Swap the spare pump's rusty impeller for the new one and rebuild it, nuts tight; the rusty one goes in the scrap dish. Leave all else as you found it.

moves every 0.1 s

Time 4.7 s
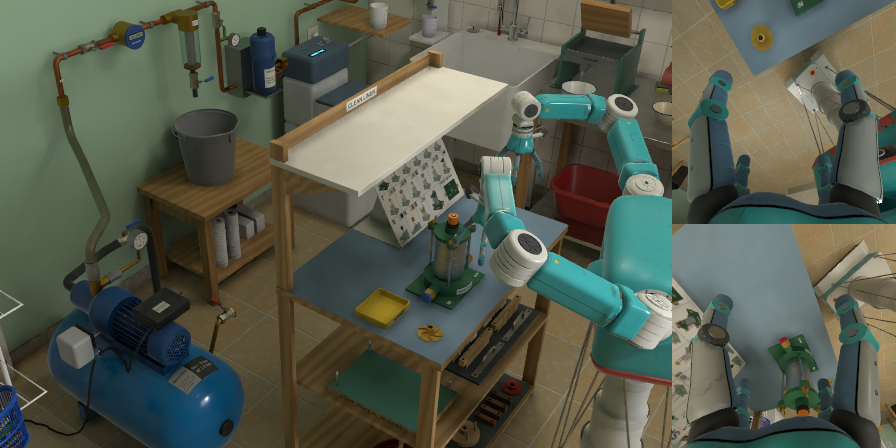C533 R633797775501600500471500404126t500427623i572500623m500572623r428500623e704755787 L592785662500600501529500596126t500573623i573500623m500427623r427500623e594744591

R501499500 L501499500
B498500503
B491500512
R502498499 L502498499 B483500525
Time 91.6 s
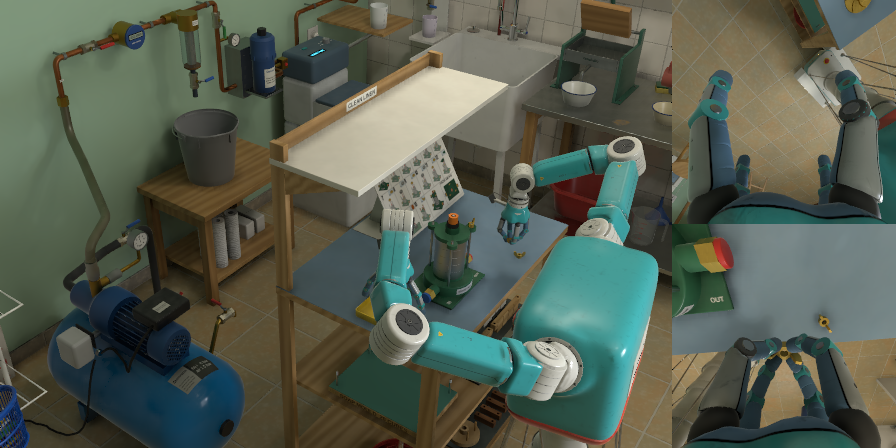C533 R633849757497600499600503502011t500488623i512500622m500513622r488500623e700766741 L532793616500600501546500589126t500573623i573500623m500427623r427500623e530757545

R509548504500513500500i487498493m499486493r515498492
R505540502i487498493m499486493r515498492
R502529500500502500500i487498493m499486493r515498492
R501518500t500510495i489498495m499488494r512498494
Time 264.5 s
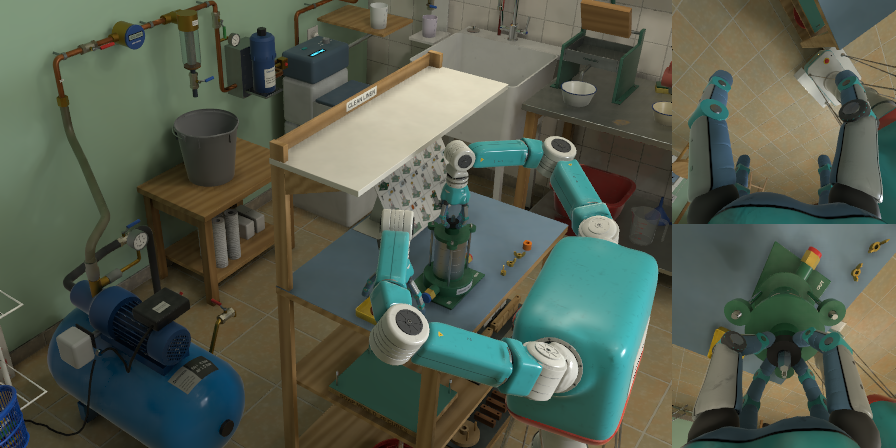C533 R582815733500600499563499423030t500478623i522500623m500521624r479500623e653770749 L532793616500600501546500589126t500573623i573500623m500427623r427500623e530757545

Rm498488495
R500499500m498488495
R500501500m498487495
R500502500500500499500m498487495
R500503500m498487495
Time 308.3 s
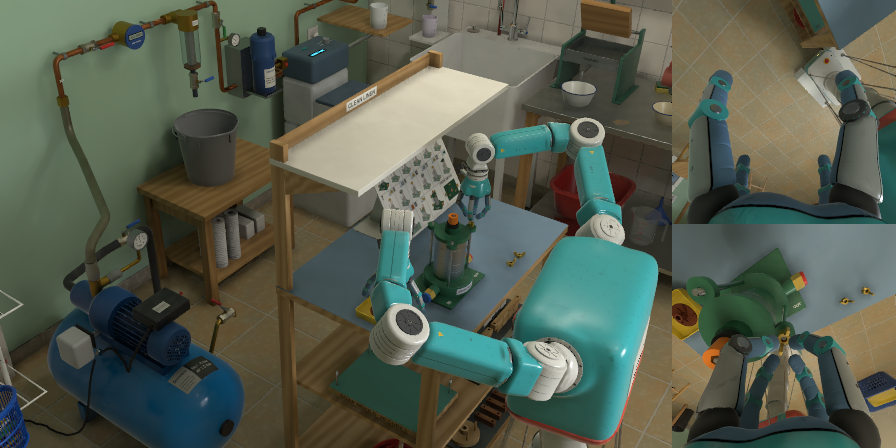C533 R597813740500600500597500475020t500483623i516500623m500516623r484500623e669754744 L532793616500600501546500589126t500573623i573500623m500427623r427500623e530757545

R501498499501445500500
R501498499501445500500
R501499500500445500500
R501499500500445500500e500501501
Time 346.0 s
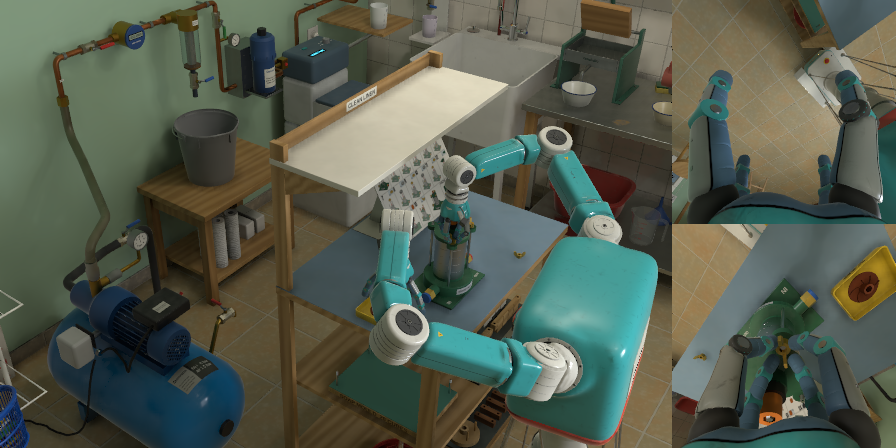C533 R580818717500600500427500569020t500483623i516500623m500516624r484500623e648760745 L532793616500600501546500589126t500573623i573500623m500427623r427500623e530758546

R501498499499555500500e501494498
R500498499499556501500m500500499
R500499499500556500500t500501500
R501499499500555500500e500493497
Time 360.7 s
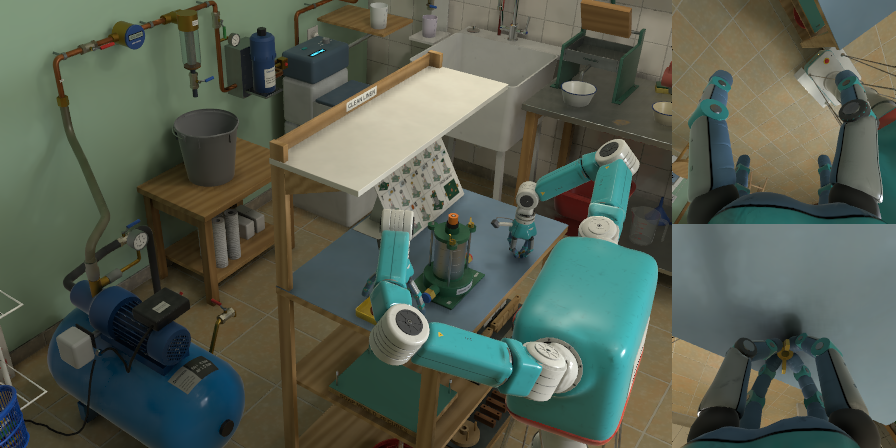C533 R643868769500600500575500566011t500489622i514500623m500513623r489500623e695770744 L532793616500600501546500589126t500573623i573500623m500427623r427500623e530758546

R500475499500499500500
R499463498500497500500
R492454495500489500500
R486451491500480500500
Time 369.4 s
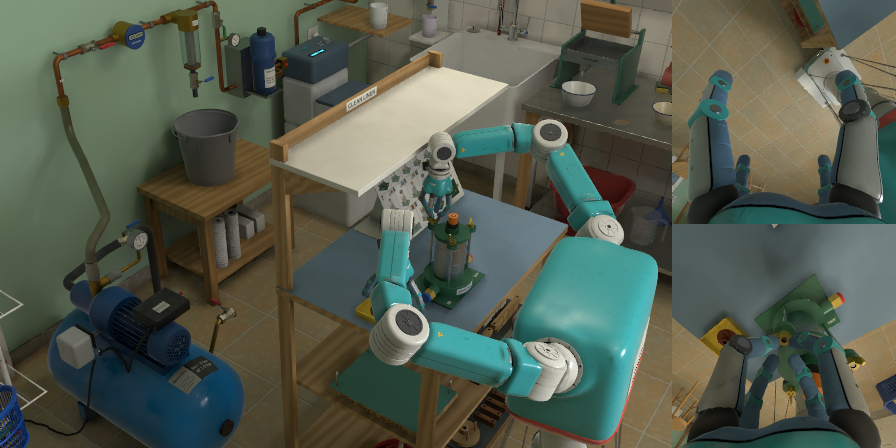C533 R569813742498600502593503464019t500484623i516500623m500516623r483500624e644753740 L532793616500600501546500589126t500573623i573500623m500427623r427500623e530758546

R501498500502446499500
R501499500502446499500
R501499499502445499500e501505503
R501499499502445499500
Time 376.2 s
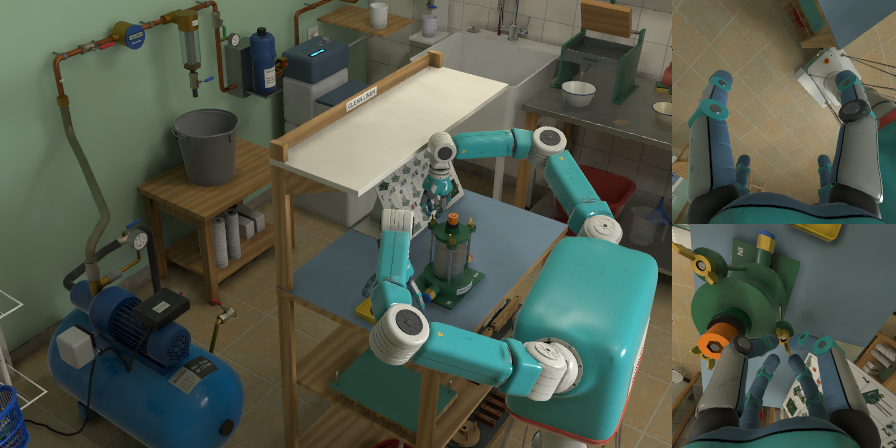C533 R569813742497600502448496585020t500483624i516500623m500516623r484500623e644760743 L532793616500600501546500589126t500573623i573500623m500427623r427500623e530757546

R501509500501468499500
R501516500e500503501
R501512499500498500500e500502501
R500503499e500500500
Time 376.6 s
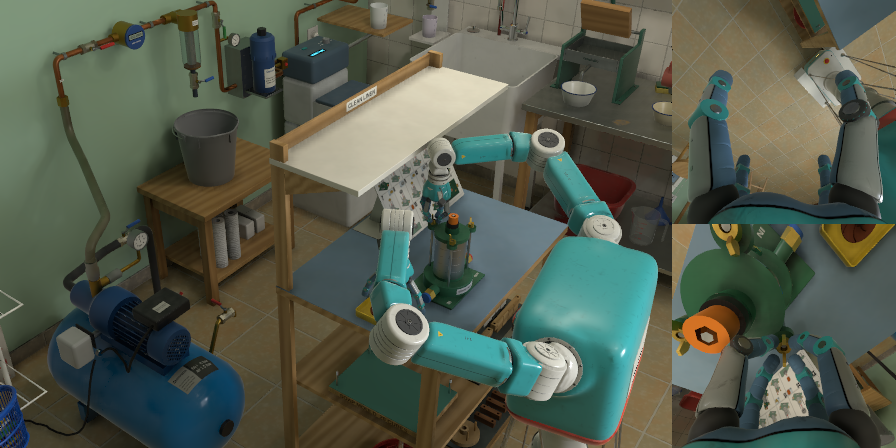C533 R569818743497600502426497567020t500483624i516500623m500516623r484500623e644762744 L532793616500600501546500589126t500573623i573500623m500427623r427500623e530757545

Rt500500499e500501500
hold
hold
R501498499499523501500
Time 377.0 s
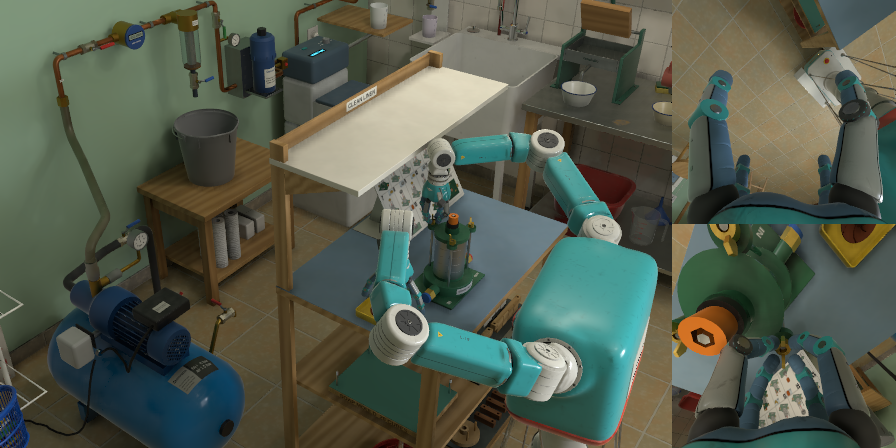C533 R569818743497600502426497567019t500484623i516500623m500516623r484500623e643762744 L532793616500600501546500589126t500573623i573500623m500427623r427500623e530758546

R501498499499546501500
R501498500499555501500
R501498500498556502500e500493498
R501498500498556502500
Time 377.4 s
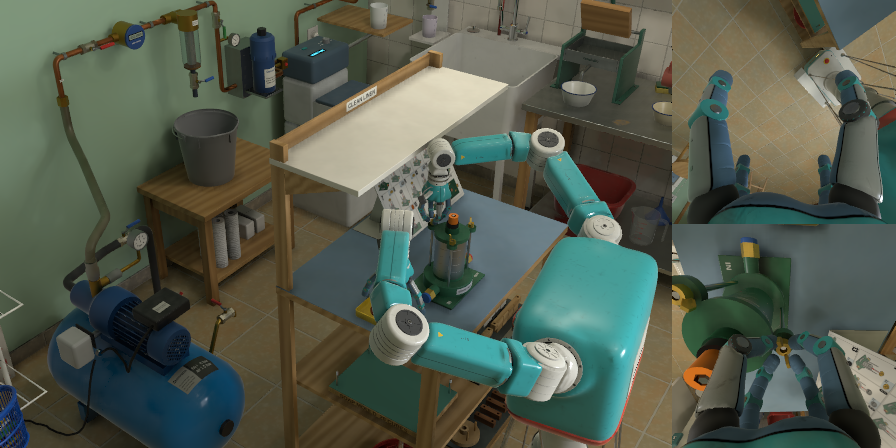C533 R569818743497600502491498600020t500483623i516500623m500517623r484500623e644761744 L532793616500600501546500589126t500573623i573500623m500427623r427500623e530758546

R501498499498556501500t500501500
R500499499498556501500
R500499499499556501500
R501498499499556502500m500499500e500493497
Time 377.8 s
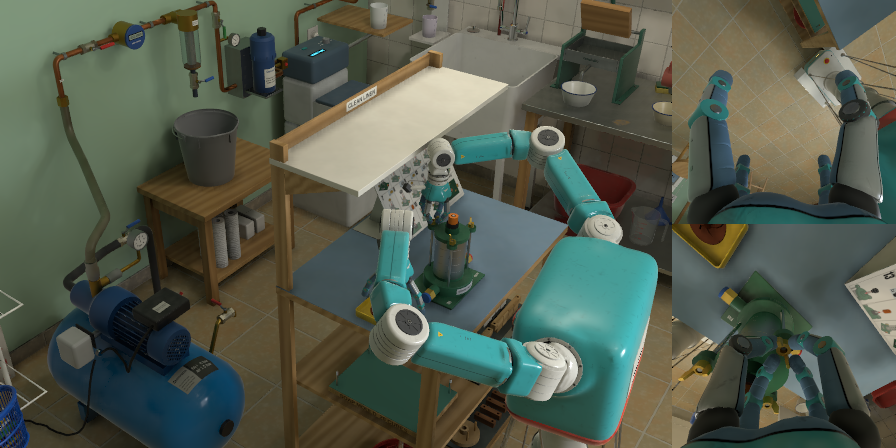C533 R569818742498600502568500573020t500483623i516500623m500517623r485500623e643759743 L532793616500600500546500589126t500573623i573500623m500427623r427500623e530757546

R501498499498555502500t500501500r499500500
R501498500498555501500t500501501
R501499500498556501500
R501499499498556501500e500493497
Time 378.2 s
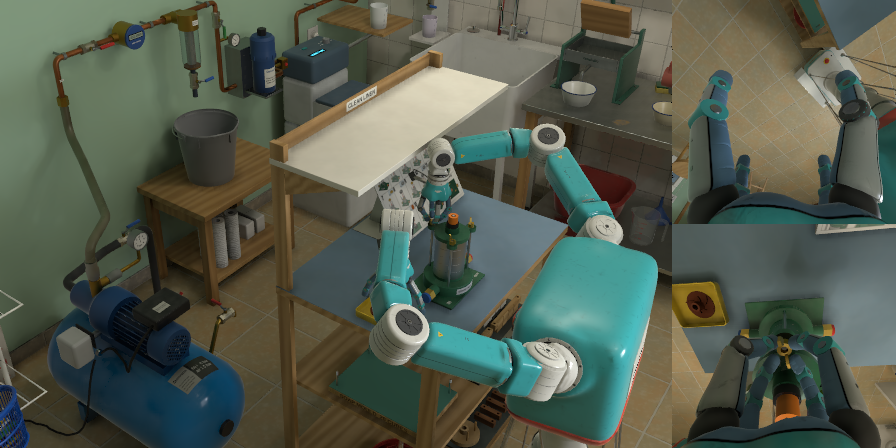C533 R569818743497600502600503499020t500484624i516500623m500517623r484500623e643757742 L532793616500600501546500589126t500573623i573500623m500427623r427500623e530758546

R501499499498556501500
R501498499499556501500t500500499
R501498499498556501500m500499500
R501499498498556501500m500499500e499493496
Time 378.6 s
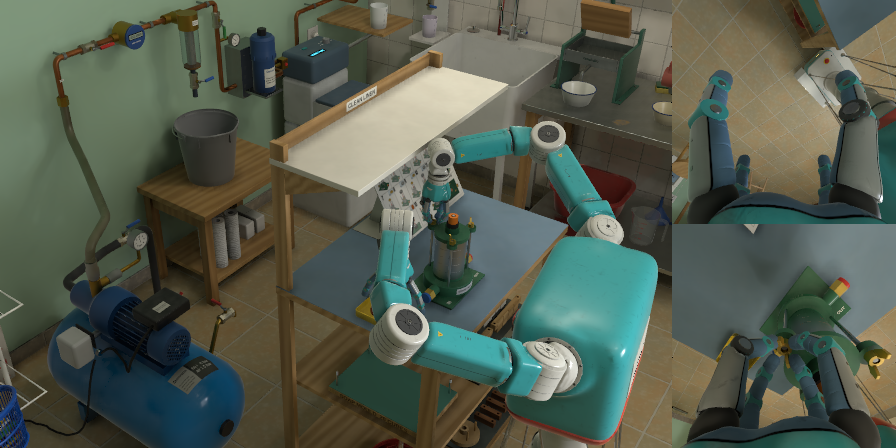C533 R569818743498600501566503425019t500483624i516500623m500516623r484500623e643754741 L532793616500600500546500589126t500573623i573500623m500427623r427500623e530757546

R500498499499556502500
R500498499499555502500
R500499499498556501500
R500499499498556501500t500501499e497492495
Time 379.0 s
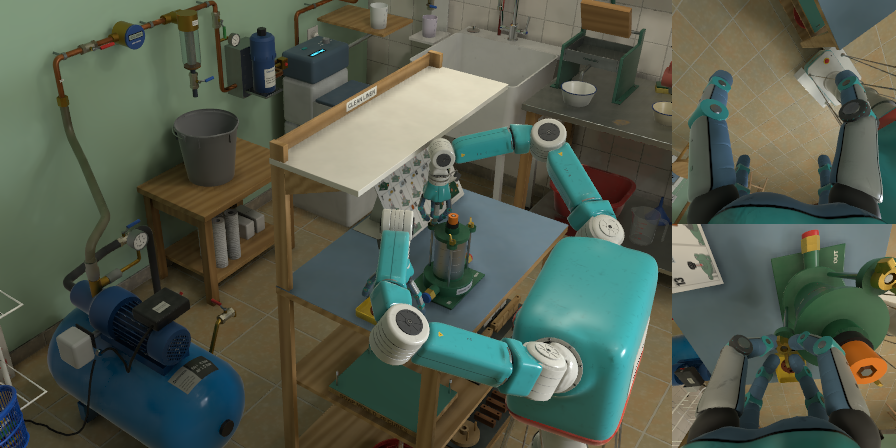C533 R569818742497600502489502401019t500483623i516500623m500516623r484500623e643751739 L532793616500600500546500589126t500573623i573500623m500427623r427500623e530757546

R500498499498555501500
R501498499498556502500
R501497500498551501500t500502499m500501499
R501488499499525500500
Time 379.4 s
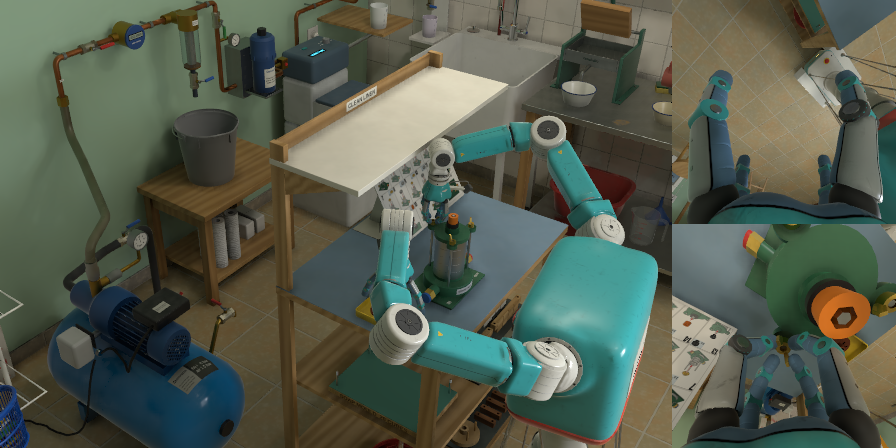C533 R569818743497600502421499439020t500483623i516500623m500516623r484500623e642748737 L532793616500600500546500589126t500573623i573500623m500427623r427500623e530757545

R501480499500494500500
R501484499501468500500t500502500
R501494500502453499500t500500501e501503502
R501499500502447499500m500500501e501504502
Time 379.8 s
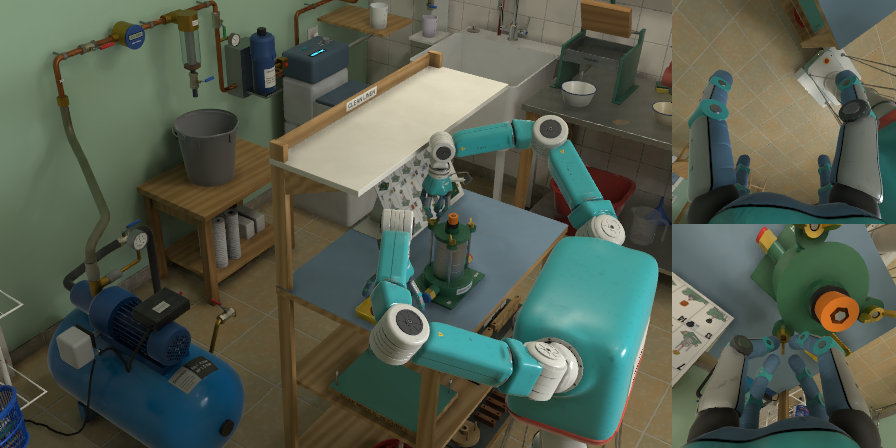C533 R569813742497600502448500415018t500485623i516500623m500516622r484500623e643748737 L532793616500600501546500589126t500573623i573500623m500427623r427500623e530757545

R501499500502446499500t500499500
R502498500502445499500
R501498500502446499500
R501499500502446499500
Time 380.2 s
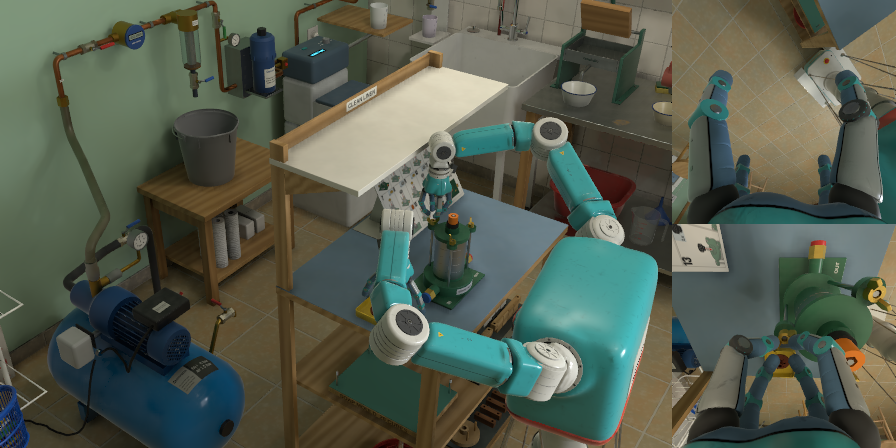C533 R569813743497600502526502404019t500484623i516500623m500517623r484500623e643751739 L532793616500600501546500589126t500573623i573500623m500427623r427500623e530758546

R501499499502446499500
R501499499502445499500e501504502
R501498499502446499500
R500498499502445499500
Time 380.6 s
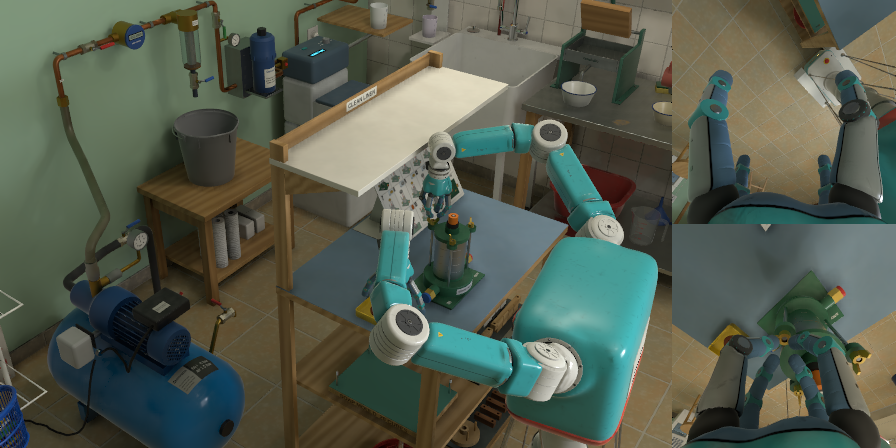C533 R569813742498600502588503453019t500484623i516500623m500517623r484500623e643753740 L532793616500600501546500589126t500573623i573500623m500427623r427500623e530758546

R501499500502446499500
R501499500502446499500
R501499500502446499500e501503502
R501498500502445499500
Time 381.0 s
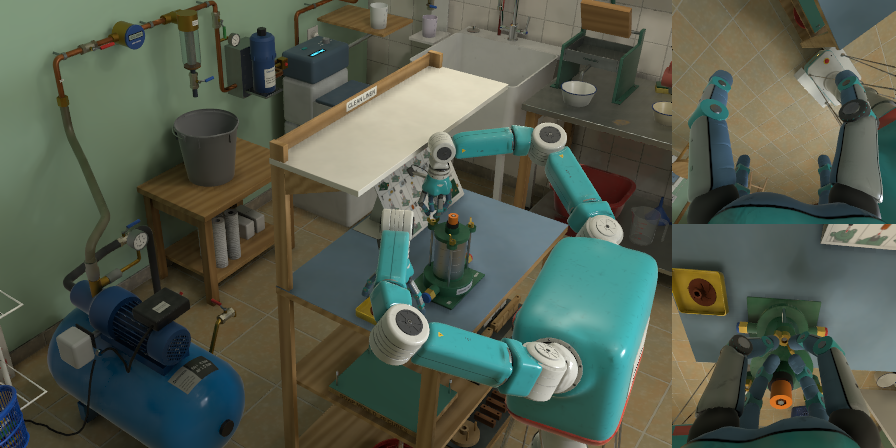C533 R569813743497600502595502533019t500484623i516500623m500516623r484500623e644756742 L532793616500600501546500589126t500573623i573500623m500427623r427500623e530757546

R501498499501446499500
R501499499501446499500
R501499500502445499500
R501499500502445499500e500503501
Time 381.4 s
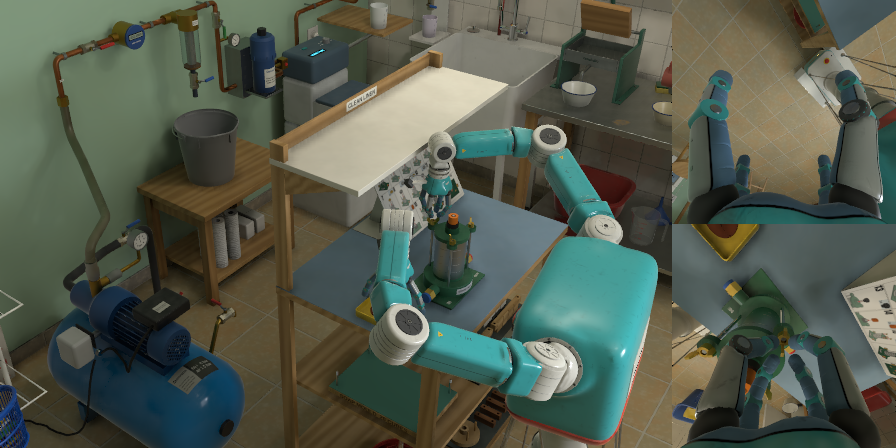C533 R569813742497600502541499591019t500484623i516500623m500516623r484500623e644758743 L532793616500600501546500589126t500573623i573500623m500427623r427500623e530757545

R501498499502445499500
R501498499502445499500
R501499500502446499500
R501499500502446499500
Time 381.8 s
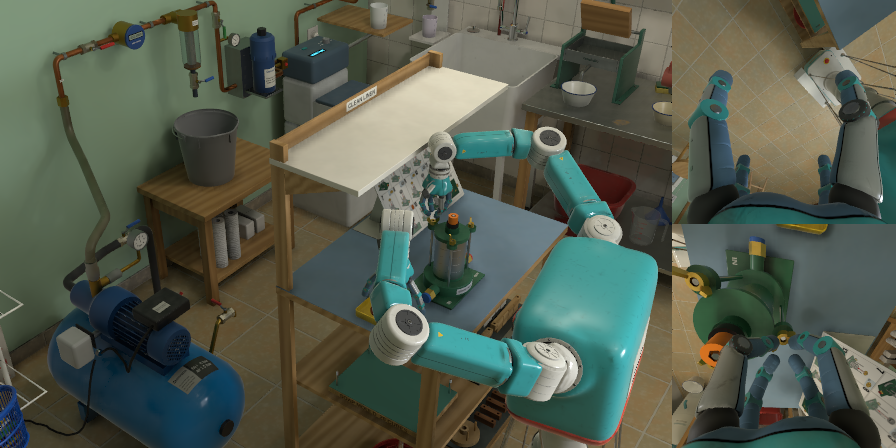C533 R569813742497600502462497592019t500484623i516500623m500516623r484500623e644760744 L532793616500600501546500589126t500573623i573500623m500427623r427500623e530758546

R501500500502449499500e499502501
R500508499501468499500
R500516499500489500500
R501513500500498500500
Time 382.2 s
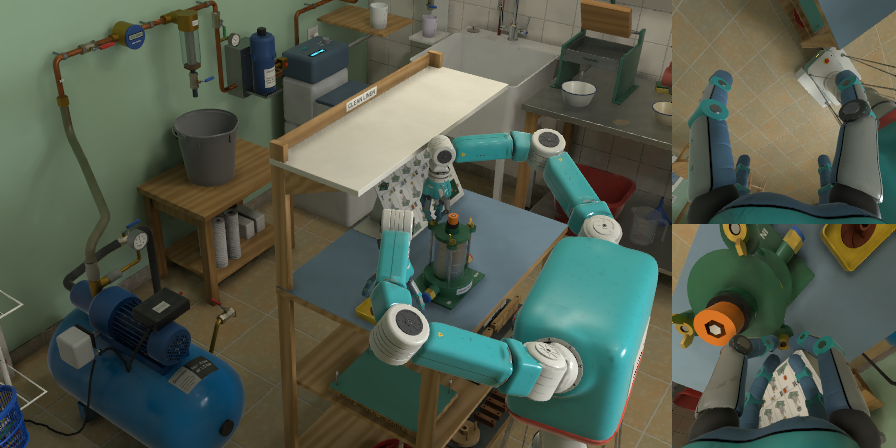C533 R569817742497600502423497563019t500484623i516500623m500516623r484500623e644762744 L532793616500600501546500589126t500573623i573500623m500427623r427500623e530757545

hold
R502501499
hold
R502500499500504500500
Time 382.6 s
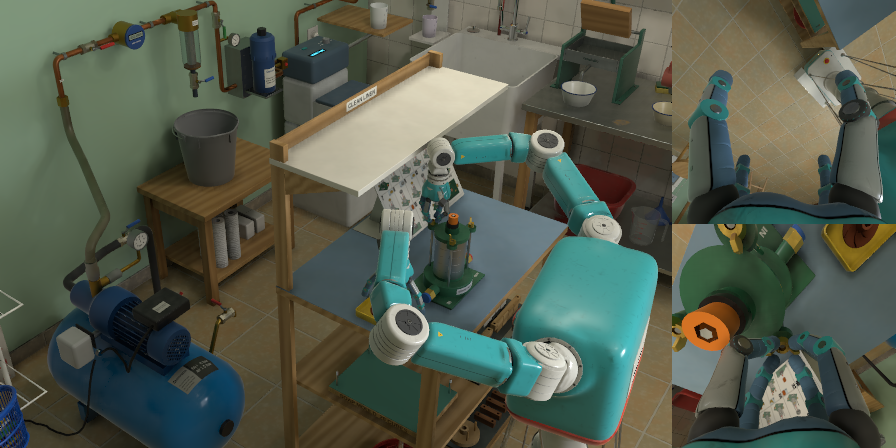C533 R569818743497600502423497563018t500485623i516500623m500516623r484500623e643763744 L532793616500600501546500589126t500573623i573500623m500427623r427500623e530757545

R502500499500522501500t500498501
R502500499499542501500
R502498500499552502500
R501498499499553502500e501494498
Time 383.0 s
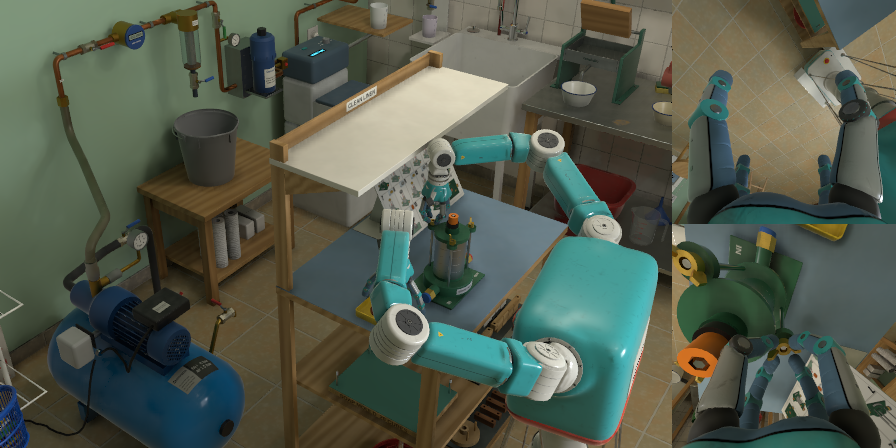C533 R569818742498600502455497589020t500483623i516500623m500516623r484500623e644762744 L532793616500600501546500589126t500573623i573500623m500427623r427500623e530757545

R501498499498553501500t500501500
R501498499498554501500
R501498499499553501500
R501498499499553502500e500494498
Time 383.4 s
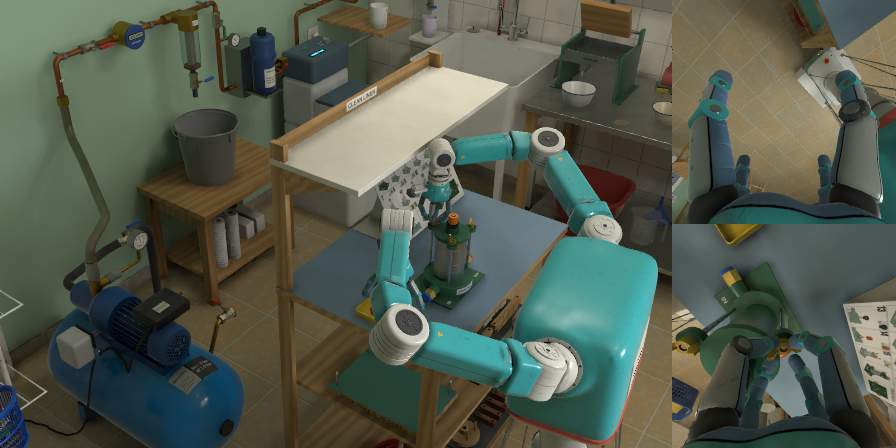C533 R569818743498600502542499591019t500484623i517500623m500516623r484500623e643760743 L532793616500600501546500589126t500573623i573500623m500427623r427500623e530758546

R501499499498553502500
R501499498498553501500r499500501
R501498499498553501500e499494497
R501498499498554501500
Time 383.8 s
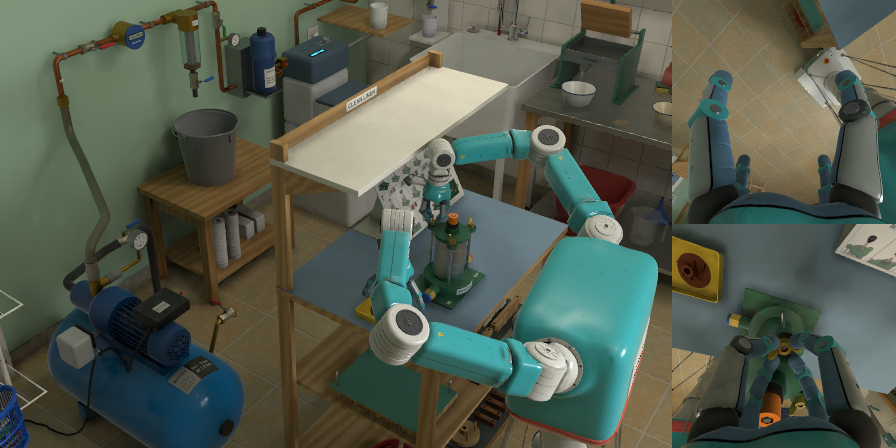C533 R569818742498600502594502534019t500484623i518500624m500516623r484500623e643758742 L532793616500600501546500589126t500573623i573500623m500427623r427500623e530758546

R501499499499554502500i498500499r499500500
R501499499499553501500
R501498499498553501500
R501499499498553501500i498500499e499493497
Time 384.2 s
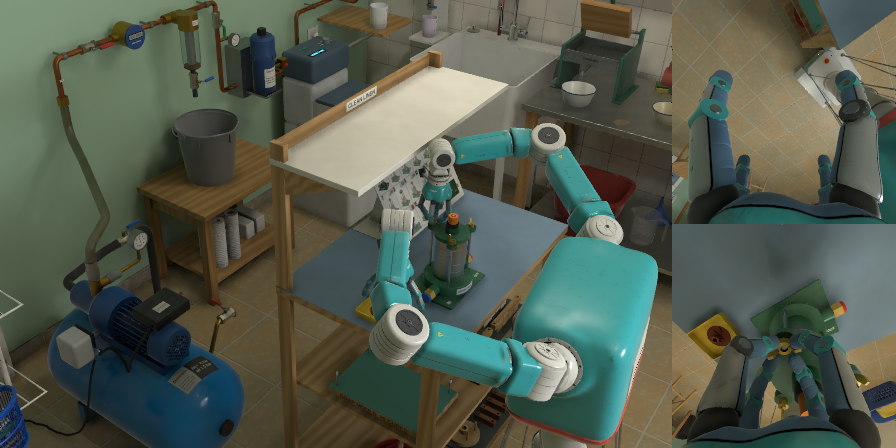C533 R569818742498600502590503456019t500484623i517500623m500516623r483500624e643756742 L532793616500600501546500589126t500573623i573500623m500427623r427500623e530758546

R501499499498553501500
R501498498498553501500i498500499r501500499
R501498499499553501500
R501499499499552501500r501500500e499492495
